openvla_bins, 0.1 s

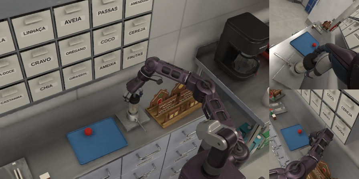R -4 42 1541, -7 68 73, -85 34 -39, 62, tips 13 2 105, 20 76 105, 6 76 105, -8 33 55, -18 32 50. Base. Camera 1322, 6 -68 -73

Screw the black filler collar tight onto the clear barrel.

128 128 128 128 128 128 195 128 128 128 128 128 128 128 128 128 128 128 128 128 128 128 128 128 128
